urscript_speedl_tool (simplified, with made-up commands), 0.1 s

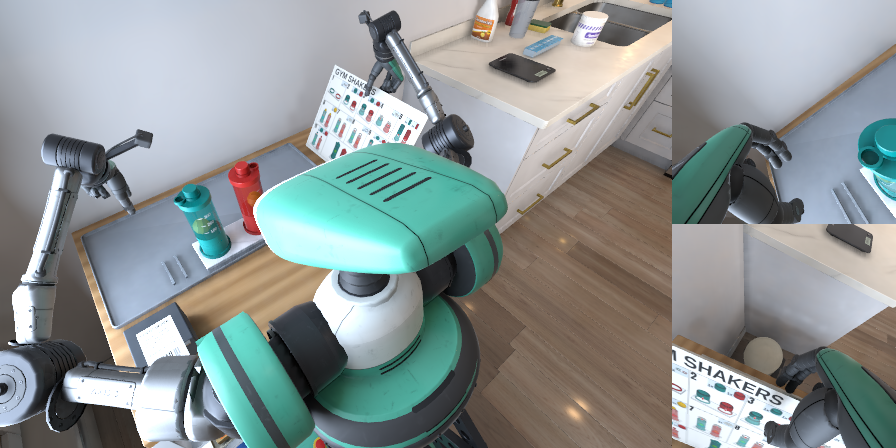R 111 532 1004, -40 92 0, 77 34 54, 41, tips 15 18 124, 23 75 125, 6 75 126, -10 40 66, -21 39 59. L -464 516 523, 0 100 0, 61 0 -79, 44, tips 15 -17 124, 24 -77 125, 6 -76 125, -10 -40 66, -22 -39 60. Base. Camera 786, -1 75 66, 100 2 0

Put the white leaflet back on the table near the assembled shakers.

right: speedl(in_tool([0.000, 0.000, 0.000, 0.00, 0.00, 0.00]), a=5)
right: rq_move(165)
right: set_thumb([0.001, 0.015, 0.000])
right: set_index([0.000, -0.018, 0.000])
right: set_middle([0.000, -0.023, 0.000])
right: set_ring([0.000, 0.000, 0.000])
right: set_little([0.000, 0.000, 0.000])
left: speedl(in_tool([0.000, 0.000, 0.000, 0.00, 0.00, 0.00]), a=5)
left: rq_move(137)
left: set_thumb([0.000, 0.000, 0.000])
left: set_index([0.000, 0.000, 0.000])
left: set_middle([0.000, 0.000, 0.000])
left: set_ring([0.000, 0.000, 0.000])
left: set_little([0.000, 0.000, 0.000])
set_base([0.000, 0.000, 0.00])
